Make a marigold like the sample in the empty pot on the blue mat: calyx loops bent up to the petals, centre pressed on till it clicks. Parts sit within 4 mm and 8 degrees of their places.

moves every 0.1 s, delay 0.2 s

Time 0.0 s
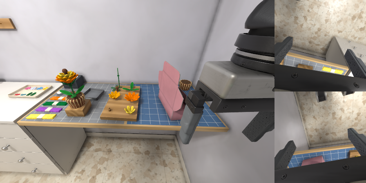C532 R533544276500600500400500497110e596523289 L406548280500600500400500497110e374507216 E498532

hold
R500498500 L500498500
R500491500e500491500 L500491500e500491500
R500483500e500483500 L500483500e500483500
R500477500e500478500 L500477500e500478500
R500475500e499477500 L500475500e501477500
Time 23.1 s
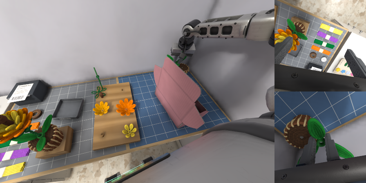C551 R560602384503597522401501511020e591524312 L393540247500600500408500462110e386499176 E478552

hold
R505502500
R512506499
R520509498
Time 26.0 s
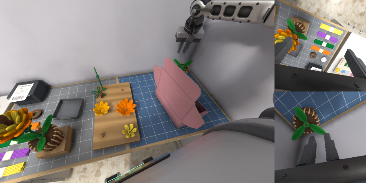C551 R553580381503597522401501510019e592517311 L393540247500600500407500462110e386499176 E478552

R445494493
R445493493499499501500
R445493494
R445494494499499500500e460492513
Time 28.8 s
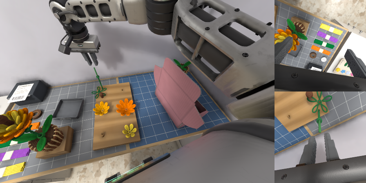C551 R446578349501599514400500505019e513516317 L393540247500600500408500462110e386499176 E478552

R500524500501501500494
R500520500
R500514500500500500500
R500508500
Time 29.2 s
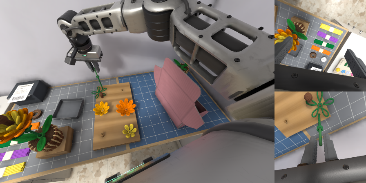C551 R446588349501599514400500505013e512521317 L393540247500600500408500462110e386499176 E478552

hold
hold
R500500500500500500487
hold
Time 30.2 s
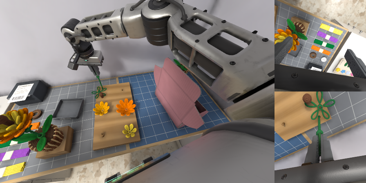C551 R446592348501599514400500505005e512523317 L393540247500600500408500462110e386499176 E478552

R501481501
R503469501
R508460502
R521463506
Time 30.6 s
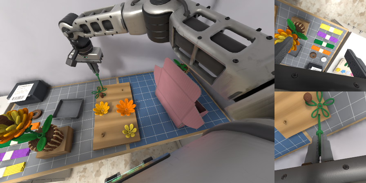C551 R446588349501599514400500505005e513521317 L393540247500600500408500462110e386499176 E478552

R536473510499500500500
R547485513
R551493514499501500500
R553496515
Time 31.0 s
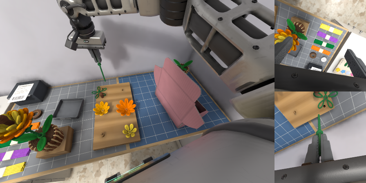C551 R455573351501599514400500505005e522512320 L393540247500600500408500462110e386499177 E478552

R553497515500501499500e547492503
R553497515
R553496515
R553496516500501500500
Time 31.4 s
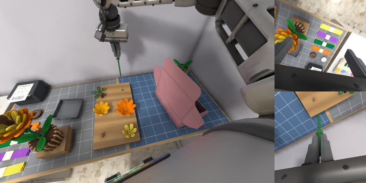C551 R480570358501599514400500506005e548507324 L393540247500600500408500462110e386499176 E478552

R554497516
R553497515
R553496515
R553496515500501499500e534503489
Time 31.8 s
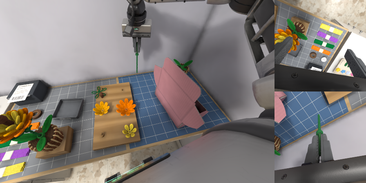C551 R500569364501599514400500507005e563508322 L393540247500600500408500462110e386499176 E478552

R553497515e531502488
R553496515500501500500e529503487
R553496515
R553496515500501500500
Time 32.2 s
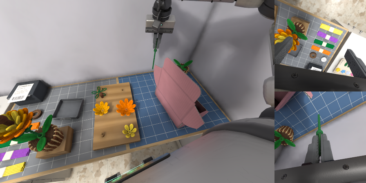C551 R526567371501599514400500508005e582510316 L393540247500600500408500462110e386499176 E478552

R553497515
R552497515500501499500
R548497514
R537498511
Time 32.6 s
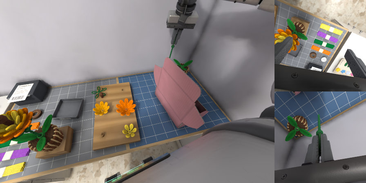C551 R546566377501599514400499509005e589513312 L393540247500600500408500462110e386499176 E478552

R524499507
R512499503
hold
hold
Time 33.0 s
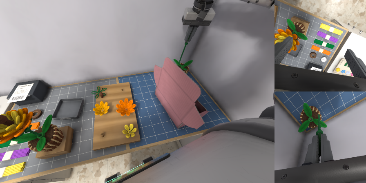C551 R563565382501599514400500510005e594515309 L393540247500600500408500462110e386499176 E478552

hold
R503504503
R509509505
R515515508
R518517509
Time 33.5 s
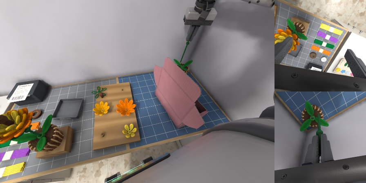C551 R565566383502599514400500510005e594516310 L393540247500600500408500462110e386499176 E478552

R516515508e499501501
R512511506e499501501
R505509504
R502509501
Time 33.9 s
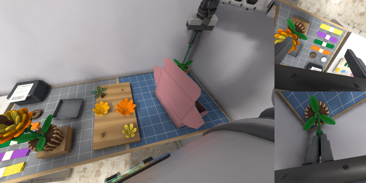C551 R572572386502599514400500510005e593517310 L393540247500600500408500462110e386499176 E478552

R500509500
R500510500
R500510500
R500508500
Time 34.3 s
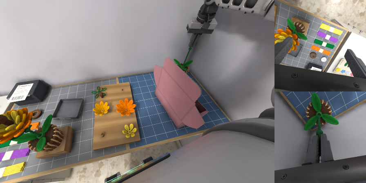C551 R572576387502599514400500510005e593518310 L393540247500600500408500462110e386499176 E478552

R500505500
R500502500500500501500
hold
hold
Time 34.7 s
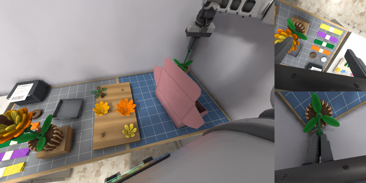C551 R572579387502599514400500510005e593519310 L393540247500600500408500462110e386499176 E478552

R499505500
R499511500
R500517499
R500520499
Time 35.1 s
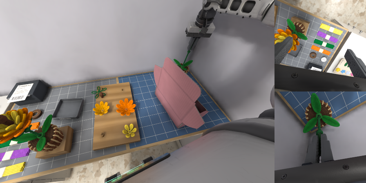C551 R572580387501599514400500510005e593520311 L393540247500600500408500462110e386499176 E478552

R500519500
R500516500
R499511500
R499507500
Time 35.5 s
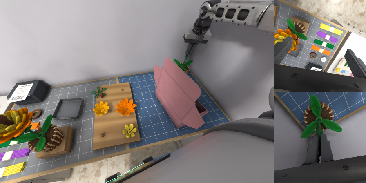C551 R572588387501599514400500510005e593523311 L393540247500600500408500462110e386499176 E478552

hold
hold
R500501500500500500520
hold
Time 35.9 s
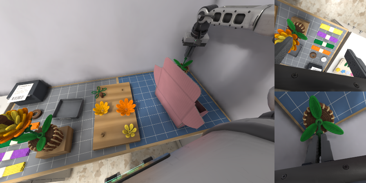C551 R572591387501599514400500510005e593523311 L393540247500600500408500462110e386499177 E478552

hold
hold
R500499500
R500492500
